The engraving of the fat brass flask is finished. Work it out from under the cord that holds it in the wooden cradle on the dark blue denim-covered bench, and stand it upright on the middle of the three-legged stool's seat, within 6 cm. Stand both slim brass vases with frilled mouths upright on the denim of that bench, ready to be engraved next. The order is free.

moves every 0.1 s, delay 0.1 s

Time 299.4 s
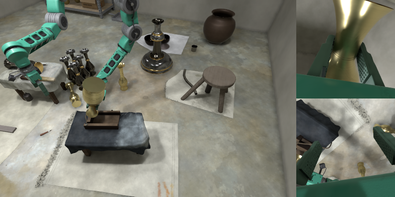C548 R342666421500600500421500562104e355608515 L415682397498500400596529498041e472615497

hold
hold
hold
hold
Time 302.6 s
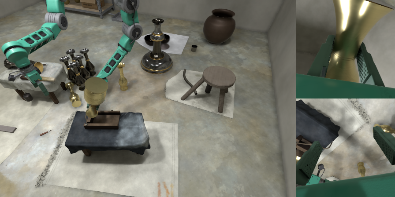C548 R342666421500600500421500562104e355608515 L417680396499500400593536499041e473615498

L522480481498495521500
L525478480498495523500
L526478479497494524500
L526479479497494524500
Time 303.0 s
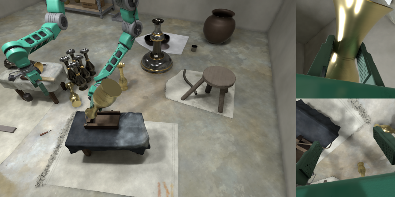C548 R342666421500600500421500562104e355608515 L426672388506500400576564505041e473613504

L526480479496494524500
L527481478496494525500
L526482479495494524500
L526483479495494523500
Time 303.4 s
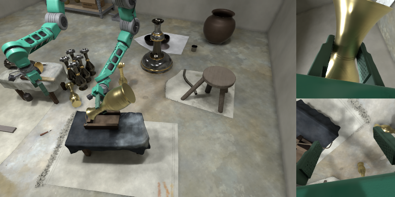C548 R342666421500600500421500562104e355608515 L436665379514501401546588507041e469613509

L526484479494494523500
L526485478494493523500
L526486479494493523500
L526488479493494523500
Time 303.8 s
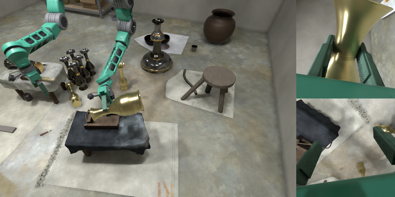C548 R342666421500600500421500562104e355608515 L447659370522500403511599502041e464613509

L526489480493494522500
L526491480493494522500
L526491480492494522500
L525493480492494522500
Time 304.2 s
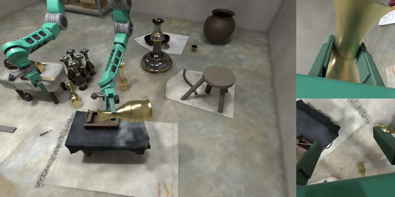C548 R342666421500600500421500562104e355608515 L457656362530500405476597492041e459615505

L526493480491494522500
L526494480491494522500
L526496480490494522500
L526496480490494521500
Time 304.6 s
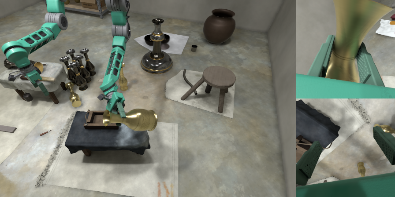C548 R342666421500600500421500562104e355608515 L467654353538500407445581477041e456617499

L525497481490494521500
L525497481489494521500
L525499481489494521500
L526499481488495521500
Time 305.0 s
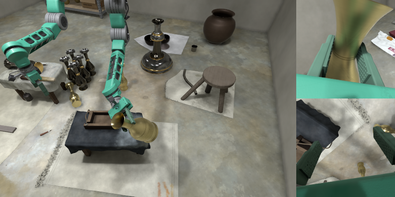C548 R342666421500600500421500562104e355608515 L477653345545499411425554461041e454618490

L526498481488495521500
L525498482488494520500
L523499483488494519500
L521499485489495517500
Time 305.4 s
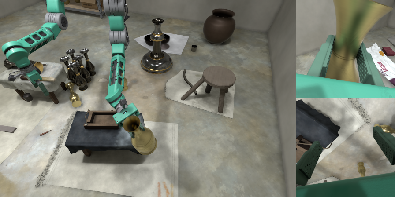C548 R342666421500600500421500562104e355608515 L488653338552499415417521449041e454618481

L515499488492497512500
L511499492495497509500
hold
hold
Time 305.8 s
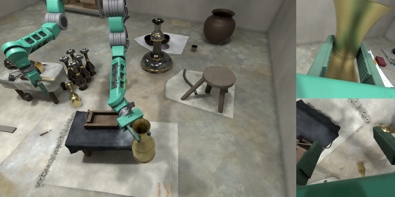C548 R342666421500600500421500562104e355608515 L493653333556500417417501444041e454618473

L500499500
L500499499499500500500
hold
hold
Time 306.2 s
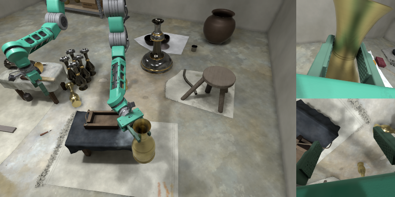C548 R342666422500600500421500562104e355608515 L493653333557500418418500443041e454618473

hold
L500498500
hold
B497501506
B493504516
